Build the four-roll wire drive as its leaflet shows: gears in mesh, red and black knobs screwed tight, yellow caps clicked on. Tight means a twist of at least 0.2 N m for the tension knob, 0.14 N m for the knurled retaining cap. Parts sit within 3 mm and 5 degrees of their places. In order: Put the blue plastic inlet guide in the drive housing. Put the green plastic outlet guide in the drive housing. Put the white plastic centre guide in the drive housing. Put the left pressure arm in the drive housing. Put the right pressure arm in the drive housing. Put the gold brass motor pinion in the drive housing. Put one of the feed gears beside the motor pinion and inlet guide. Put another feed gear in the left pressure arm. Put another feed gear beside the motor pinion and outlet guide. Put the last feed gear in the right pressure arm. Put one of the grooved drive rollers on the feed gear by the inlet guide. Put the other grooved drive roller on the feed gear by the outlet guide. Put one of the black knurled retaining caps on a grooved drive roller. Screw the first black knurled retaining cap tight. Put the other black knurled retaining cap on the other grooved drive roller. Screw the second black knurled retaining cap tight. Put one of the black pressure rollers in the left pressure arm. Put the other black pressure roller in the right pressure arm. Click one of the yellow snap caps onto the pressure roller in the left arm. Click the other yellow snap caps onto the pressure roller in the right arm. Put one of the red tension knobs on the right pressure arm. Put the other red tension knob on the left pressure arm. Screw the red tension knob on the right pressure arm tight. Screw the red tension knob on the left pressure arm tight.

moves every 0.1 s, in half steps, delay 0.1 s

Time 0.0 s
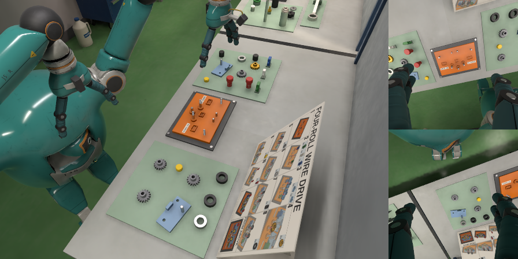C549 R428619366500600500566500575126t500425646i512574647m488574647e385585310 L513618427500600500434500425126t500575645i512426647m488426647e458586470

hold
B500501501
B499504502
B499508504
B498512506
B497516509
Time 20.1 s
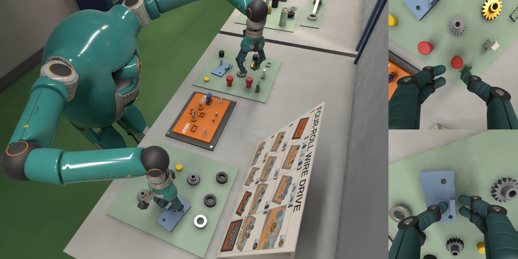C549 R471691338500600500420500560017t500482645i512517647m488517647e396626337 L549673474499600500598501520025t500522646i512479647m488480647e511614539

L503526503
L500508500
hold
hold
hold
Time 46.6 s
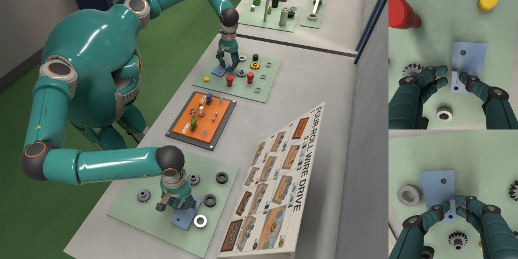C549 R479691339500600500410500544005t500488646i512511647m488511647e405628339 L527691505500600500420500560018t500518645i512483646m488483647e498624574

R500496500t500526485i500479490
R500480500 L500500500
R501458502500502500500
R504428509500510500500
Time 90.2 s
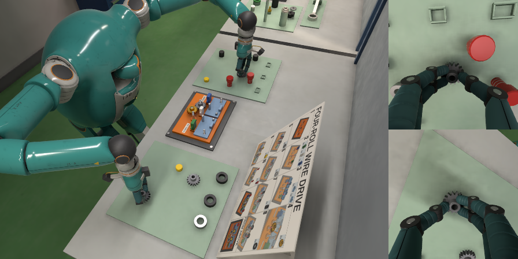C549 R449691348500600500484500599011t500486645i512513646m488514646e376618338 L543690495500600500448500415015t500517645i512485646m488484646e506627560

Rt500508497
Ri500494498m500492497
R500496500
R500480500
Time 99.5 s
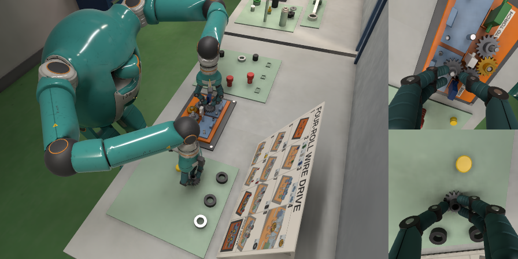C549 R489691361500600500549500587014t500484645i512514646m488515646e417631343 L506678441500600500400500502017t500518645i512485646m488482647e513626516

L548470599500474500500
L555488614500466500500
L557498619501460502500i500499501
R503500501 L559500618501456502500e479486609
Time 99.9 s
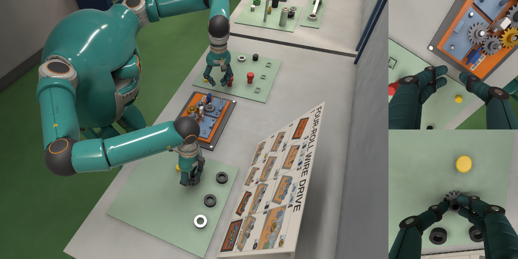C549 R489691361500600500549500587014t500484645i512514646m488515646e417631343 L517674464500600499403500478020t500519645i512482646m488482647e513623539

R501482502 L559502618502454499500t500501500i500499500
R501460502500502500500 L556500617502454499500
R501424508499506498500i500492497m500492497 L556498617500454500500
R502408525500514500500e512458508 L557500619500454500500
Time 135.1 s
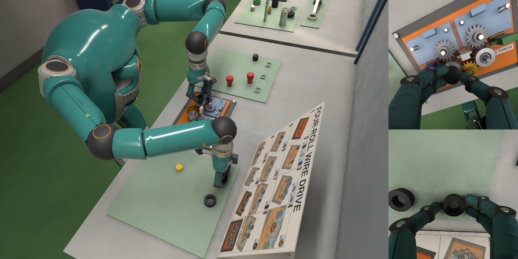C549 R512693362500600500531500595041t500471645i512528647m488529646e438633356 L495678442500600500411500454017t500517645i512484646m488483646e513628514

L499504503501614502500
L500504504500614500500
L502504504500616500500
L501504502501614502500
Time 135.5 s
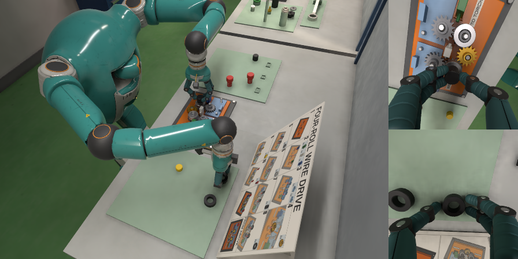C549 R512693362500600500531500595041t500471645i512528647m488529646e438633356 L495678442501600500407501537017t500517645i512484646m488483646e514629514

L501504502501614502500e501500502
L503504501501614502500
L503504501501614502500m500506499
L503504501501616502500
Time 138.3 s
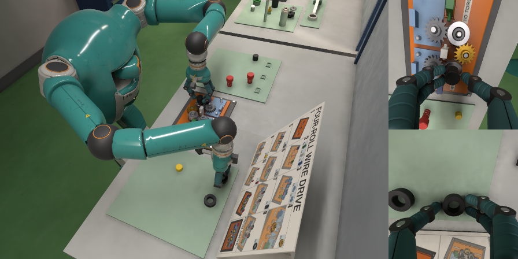C549 R512693362500600500531500595041t500471645i512528647m488529646e438633355 L495678442500600500401500512026t500522645i512479646m488479646e514630514

L500500500500388500500e500490500
L501502497502386499500
L501500497501388497500
L502500499499388498500
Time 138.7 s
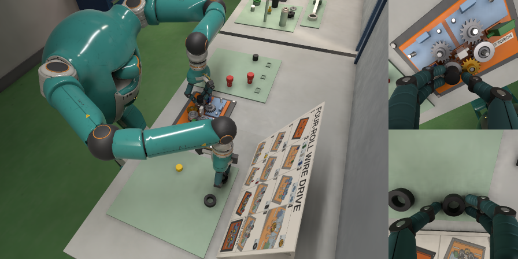C549 R512693362500600500531500595041t500471645i512528647m488529646e438634355 L495678442500600500425500434026t500522645i512479646m488479646e514628514

L500500500500388500500
L500500500500386500500
L502500499501388497500
L503500501501388497500
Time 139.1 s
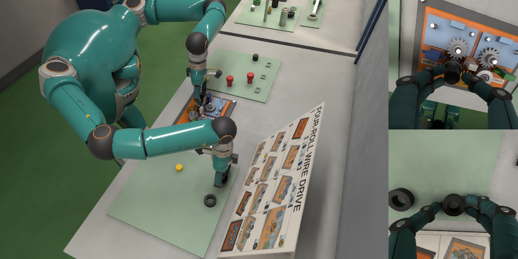C549 R512693362500600500531500595041t500471645i512529647m488529646e438634355 L495678442500600500500500400027t500523645i512479646m488479646e514627514

L500500500500388500500
L500500500500388500500e499490503
L503500501500386500500
L503500501499386498500
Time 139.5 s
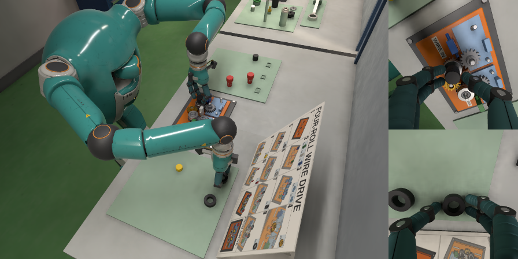C549 R512693362500600500531500595041t500471645i512529647m488529646e438633356 L496678442500600500575500434027t500523645i512479646m488479646e513625515

L501502502500388500500
L500500500500390500500
L500500500502388499500
L498500501502388499500
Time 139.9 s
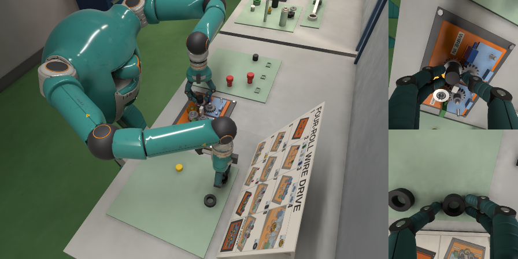C549 R512693362500600500531500595041t500471645i512528647m488529646e438633356 L496678442500600500599500512027t500523645i512479646m488479646e513625515

L498498501500388500500
L501500502499386498500e500486504
L501500502499396498500
L500500500500434500500
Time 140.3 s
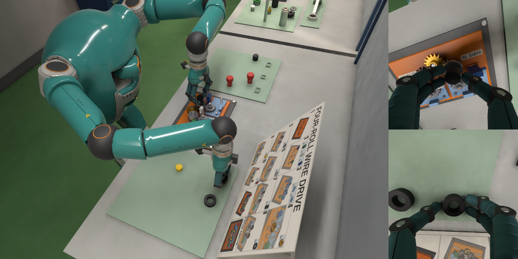C549 R512693362500600500531500595041t500471645i512528647m488529646e438634355 L495678443500600500558500581027t500523645i512479646m488479646e513623515

hold
L500500500
L500500500500500500500
hold
Lt500496500i500504500m500504500
L500500500500502500500
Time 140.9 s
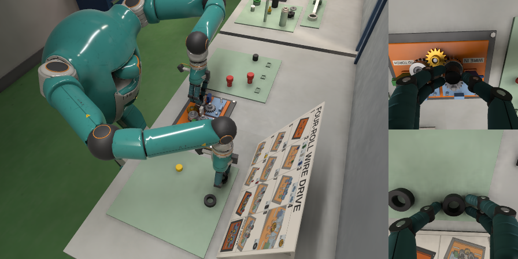C549 R512693362500600500531500595041t500471645i512528647m488529646e438633355 L495678442500600500550500587025t500522645i512480646m488480646e513622515

L500500500500512500500t500495500i500505500m500504500
L500500500500550500500t500501500i500505500m500504500
L500500500500590500500t500501500i500502500m500504500
L500500500501608502500t500497499m500501500
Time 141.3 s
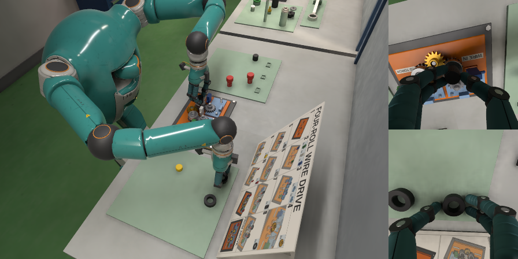C549 R512693362500600500531500595041t500471645i512529647m488529646e438633355 L495678442500600500577500563020t500521646i512483647m488484647e513623515

L502502499501610502500t500492498i500504498m500502499
L500502500500612500500t500488496i500507497m500505498
L499500498500614500500t500489496i500509497m500507497
L499500498501614502500
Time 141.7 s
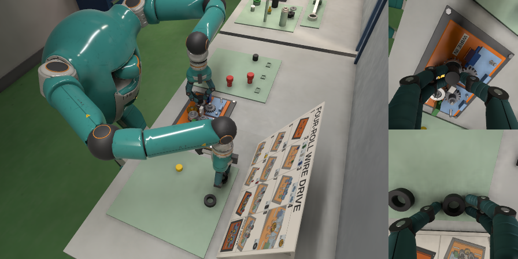C549 R512693362500600500531500595041t500471645i512529647m488529646e438634355 L496678442500600500599500485017t500518645i512483646m488484646e513625515

L499500498499612503500
L499500498498612501500
L500500500500612500500e500498500
L498500501500612500500
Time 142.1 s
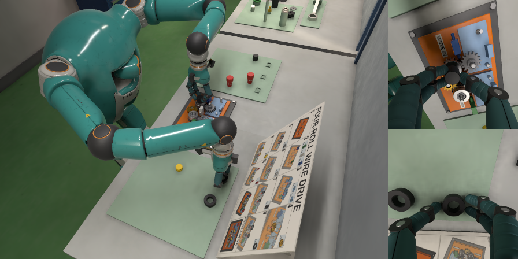C549 R512693362500600500531500595041t500471645i512529647m488529646e438634355 L495678442500600500554500416017t500518645i512484646m488484646e513626514

L497500499500612500500
L500500500500612500500
L500500500499612503500
L498500501499614503500
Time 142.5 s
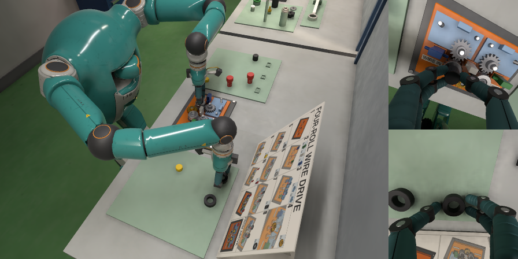C549 R512693362500600500531500595041t500471645i512529647m488529646e438634355 L495678442500600500473500404017t500518645i512484646m488484646e514628514

L498500501500612500500
L500500500500612500500
L500500500501614502500
L500500500501612502500
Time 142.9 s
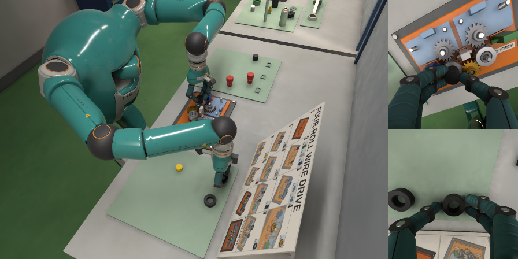C549 R512693362500600500531500595041t500471645i512529647m488529646e438634355 L495678442500600501406500466017t500518645i512484646m488484646e514629514

L500500500498612501500
L500500500498612501500
L500500500501612502500e501498502
L500500500501612502500
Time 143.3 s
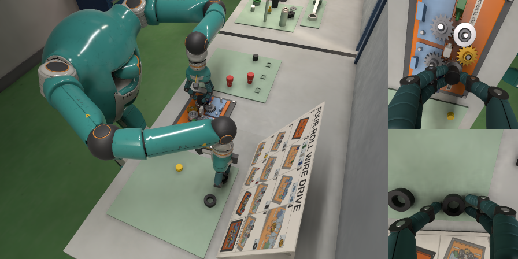C549 R512693362500600500531500595041t500471645i512529647m488529646e438634355 L495678442500600500412500548017t500518645i512484646m488484646e514630514

L500500500501612502500
L500500500500612500500
L500500500498614501500
L500500500499614503500
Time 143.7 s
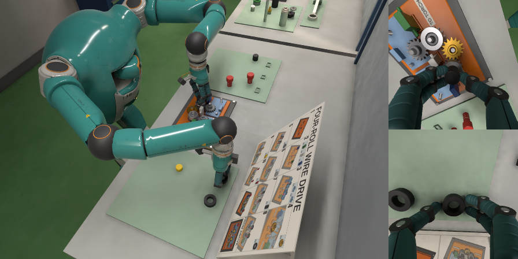C549 R512693362500600500531500595041t500471645i512529647m488529646e438634355 L495678443500600500467500594017t500518645i512484646m488484646e514630515

L500500500501604502500
L500500500500566500500
L500500500500524500500
hold
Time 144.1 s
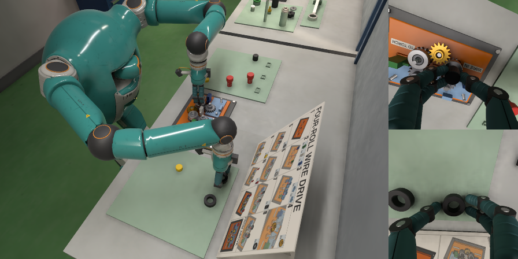C549 R512693362500600500531500595041t500471645i512529647m488529646e438634355 L495678443500600500517500599017t500518645i512484646m488484646e514631515

hold
Lt500492498i500507498m500505499
L498500501500490500500t500497499i500502499m500502499
L498500501502450499500t500501500i500499500m500499500
L497500499502410499500t500502500i500498500m500498500
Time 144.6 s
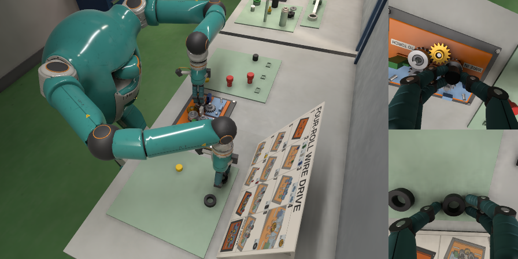C549 R512693362500600500531500595041t500471645i512529647m488529646e438634355 L495678443500600500509500600018t500518645i512483647m488483646e514631515

L497500499499392498500t500503500i500497500m500497500e500490500
L500500500499388498500i500497500
L500500500500386500500
L501500497500386500500i500498500m500499500
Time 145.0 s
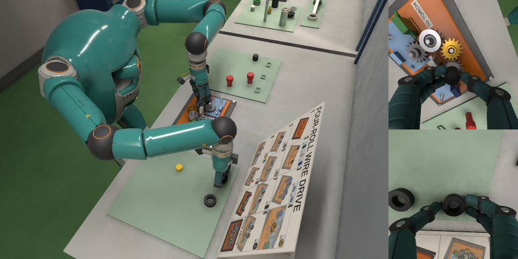C549 R512693362500600500531500595041t500471645i512529647m488529646e438634355 L495678443500600500435500576024t500521645i512480647m488480646e514630515

L501500497499386498500t500501500m500499500
L499500498501388497500m500499500
L500500500502388499500m500499500
L500500500500388500500
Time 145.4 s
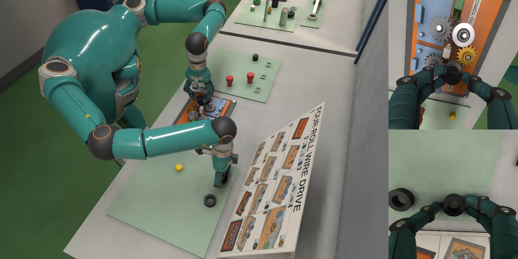C549 R512693362500600500531500595041t500471645i512529647m488529646e438634355 L495678442500600500400500501026t500522645i512479647m488479646e514629514

L500500500499388498500
L500500500499388498500
L501500497500388500500e500490500
L502500499500388500500
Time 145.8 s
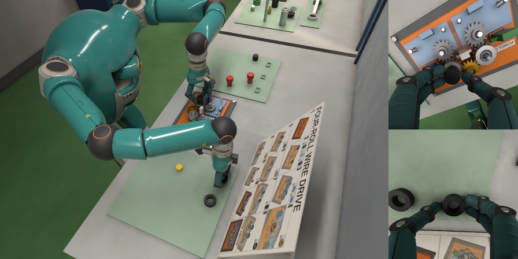C549 R512693362500600500531500595041t500471645i512529647m488529646e438634355 L495679442500600500441500419026t500522645i512479647m488479646e514628514

L502500499500386500500
L502500499502388499500
L502500499501388497500
L500500500499388498500
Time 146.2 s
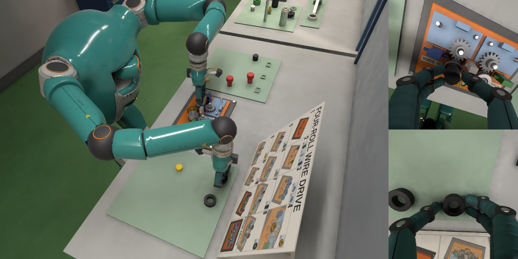C549 R512693362500600500531500595041t500471645i512529647m488529646e438634355 L495678442500600500512500401027t500522645i512479647m488479646e514627514

L501500502500388500500
L501500502500388500500
L502500499502388499500
L500500500502388499500
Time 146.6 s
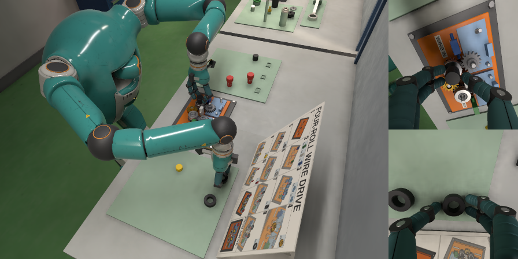C549 R512693362500600500531500595041t500471645i512529647m488529646e438634355 L496678442500600500582500442027t500522645i512479647m488479646e514626515

L500500500499386498500
L501500502499388498500e499488503
L501500502500388500500
L499498503500388500500
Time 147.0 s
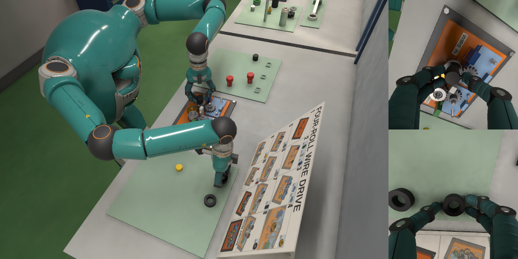C549 R512693362500600500531500595041t500471645i512529647m488529646e438634355 L496678442500600500597500523027t500522645i512479647m488479646e513624515

L499500503500388500500
L500500500500396500500
L500500500500434500500
L500500500500474500500
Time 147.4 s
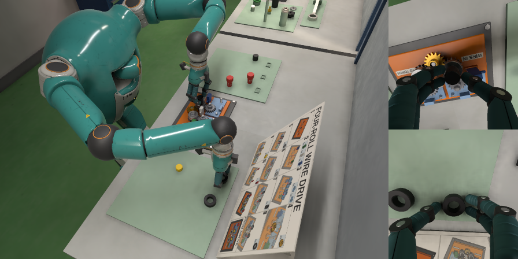C549 R512693362500600500531500595041t500471645i512529647m488529646e438634355 L495678443500600500551500586027t500522645i512479647m488479646e513623516

hold
hold
L500500500500504500500t500496500i500504500m500504500
L500500500500512500500t500495500i500505500m500505500
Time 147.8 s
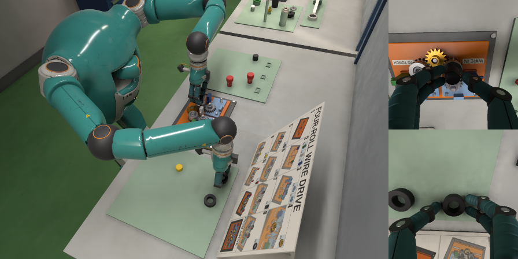C549 R512693362500600500531500595041t500471645i512529647m488529646e438634355 L495678443500600500549500587026t500522645i512479647m488479646e513623516

L500500500500550500500t500495500i500505500
L501500497500590500500t500499500i500505500m500505500
L501500497500608500500t500498499i500502499m500501499
L501502497500612500500t500493497i500504498m500503498
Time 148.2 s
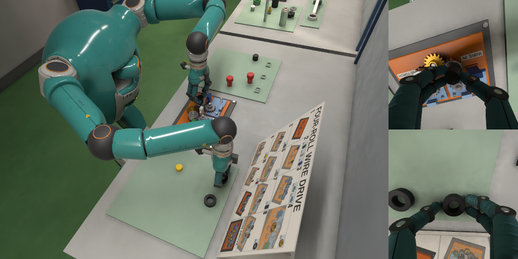C549 R512693362500600500531500595041t500471645i512529647m488529646e438634355 L496678442500600500588500547019t500520646i512483647m488484647e514625515

L500502500501614502500t500489496i500507497m500505498e499500498
L500500500501612502500t500488496i500509497m500507498
L499500498500612500500
L499500498500614500500t500490496
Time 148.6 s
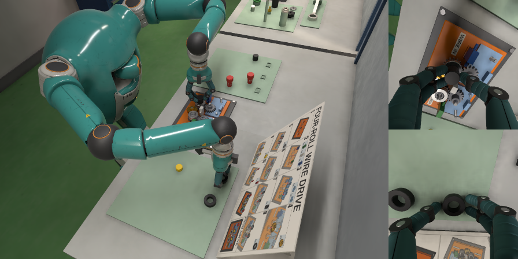C549 R512693362500600500531500595041t500471645i512529647m488529646e438633355 L496679442500600500594500465017t500517645i512483646m488484646e513625515

L497500499498612501500
L497500499499612503500
L498500501501614502500
L498500501500614500500
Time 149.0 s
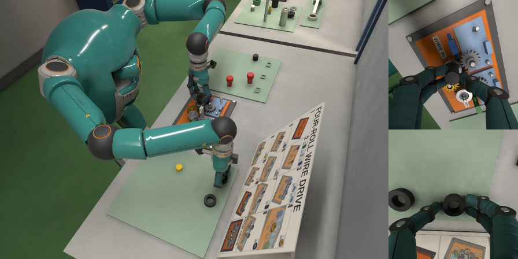C549 R512693362500600500531500595041t500471645i512528647m488529646e438633355 L495679442499600500545500411017t500518645i512483646m488484646e514627514

L498500501500612500500
L498500501500612500500
L500500500499612503500
L500500500499614503500
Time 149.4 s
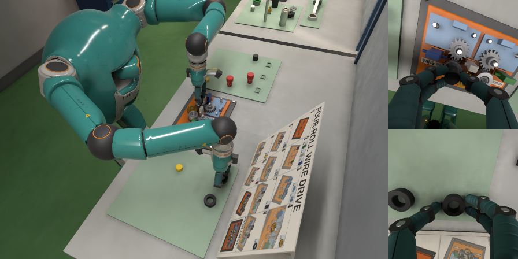C549 R512693362500600500531500595041t500471645i512529647m488529646e438633355 L495679442500600500463500407017t500518645i512483646m488484646e514629514

L498500501500612500500
L499500503500614500500e501496502
L501500502498614501500
L501500502499612503500
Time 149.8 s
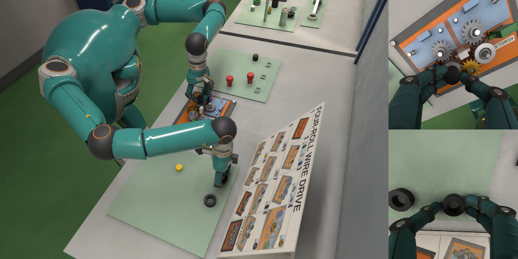C549 R512693362500600500531500595041t500471645i512529647m488529646e438634355 L495679442500600500406500467017t500518645i512483646m488484646e514629515

L501500502501612502500
L500500500500614500500
L500500500500612500500
L502500499501612502500
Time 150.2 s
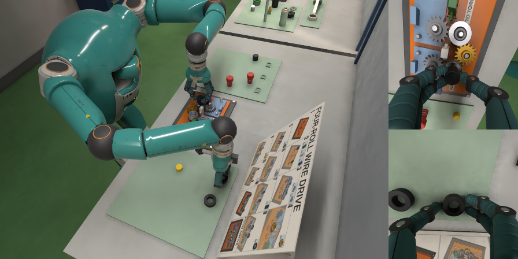C549 R512693362500600500531500595041t500471645i512529647m488529646e438634355 L495679443500600500412500548017t500518645i512483646m488484646e514630514

L502500499501612502500
L500500500499614503500
L500500500499612503500
L502500499500604500500
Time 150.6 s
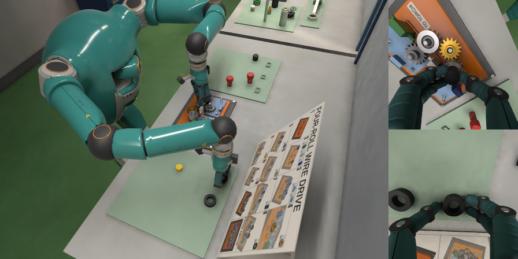C549 R512693362500600500531500595041t500471645i512529647m488529646e438634355 L495679443500600500478500597017t500518645i512484646m488484646e514631515

L500500500500566500500
L500500500500526500500
hold
hold
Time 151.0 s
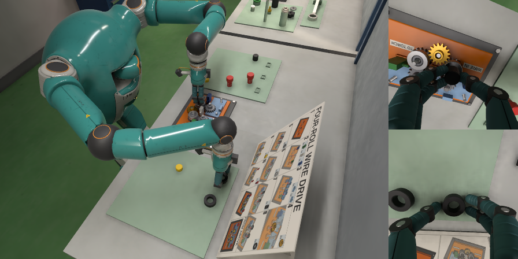C549 R512693362500600500531500595041t500471645i512529647m488529646e438634355 L495679443500600500518500598017t500518645i512484646m488484646e514632515

L500500500500498500500t500492497i500506498m500505498
L500500500500488500500t500497499i500502499m500502499
L500500500500450500500t500501500i500499500m500499500e500492500
L499500498502410499500t500502500i500498500m500498500
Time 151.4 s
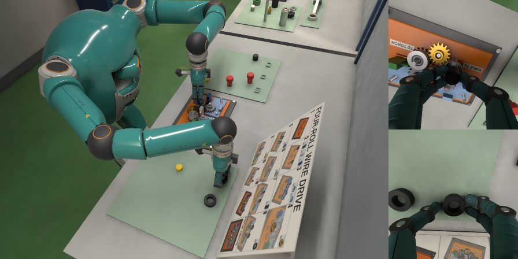C549 R512693362500600500531500595041t500471645i512529647m488529646e438634355 L495679443500600500510500600018t500519645i512483646m488484646e514631515

L499500498502392499500t500503500i500497500m500497500
L497500499500388500500
L500500500499388498500
L500500500499386498500i500498500m500498500
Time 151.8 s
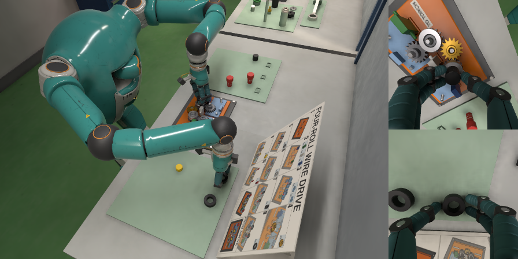C549 R512693362500600500531500595041t500471645i512529647m488529646e438634355 L495679442500600500435499576024t500522645i512480646m488481646e514630514

L499498498499386498500
L499500498500388500500t500501500
L499500498500388500500
L500500500502388499500e500490500
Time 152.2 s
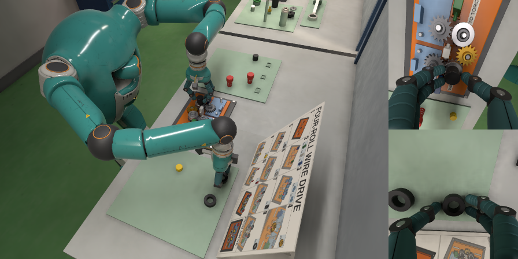C549 R512693362500600500531500595041t500471645i512529647m488529646e438634355 L495679442500600500400500502026t500522645i512479646m488479646e514630514

L502500499502388499500
L502500499499388498500
L502500499499386498500
L500500500500388500500
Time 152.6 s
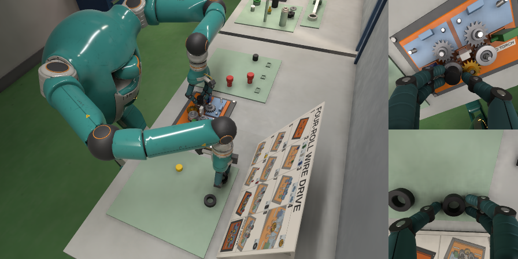C549 R512693362500600500531500595041t500471645i512529647m488529646e438634355 L495679442500600500432500426027t500523645i512479646m488479646e514628514

L500500500500386500500
L502500499502388499500
L502500499502388499500
L500500500501386497500
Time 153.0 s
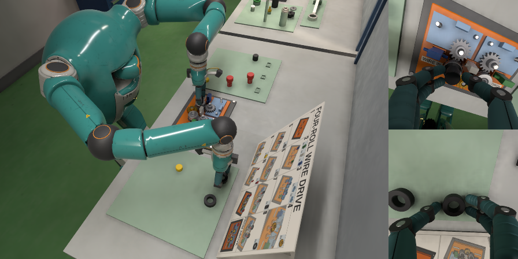C549 R512693362500600500531500595041t500471645i512529647m488529646e438634355 L495679442500600500510500401027t500523645i512479646m488479646e514628514

L500500500499386498500
L502500499499388498500e499488503
L503500501500386500500
L501500502500388500500
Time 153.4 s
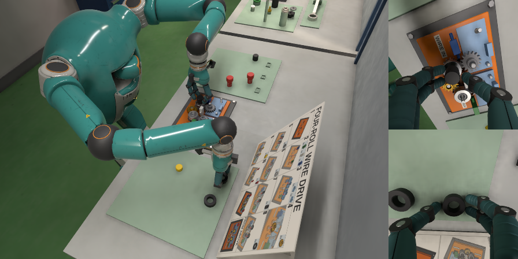C549 R512693362500600500531500595041t500471645i512529647m488529646e438633355 L496679442500600500588500452027t500523645i512479646m488479646e513626515

L499502503500388500500
L500500500502388499500
L500498500502386499500
L500498500499386498500
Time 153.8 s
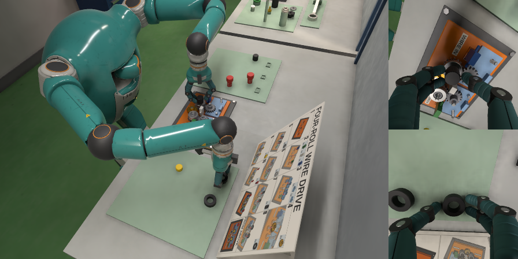C549 R512693362500600500531500595041t500471645i512528647m488529646e438633355 L496679442500600501594500533027t500523645i512479646m488479646e513625515

L499500503499388498500
L499500503500396500500
L500500500500434500500
L500500500500476500500
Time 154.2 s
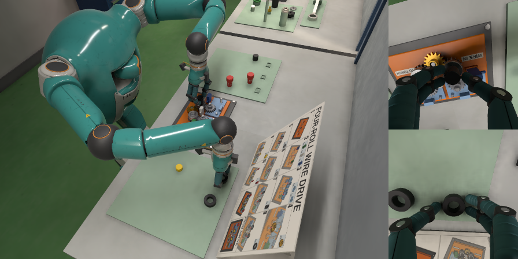C549 R512693362500600500531500595041t500471645i512528647m488529646e438633355 L496679443500600500553500585027t500523645i512479646m488479646e513624515

hold
hold
L500500500500502500500t500496500i500504500m500503500
L500500500500512500500t500495500i500505500m500504500
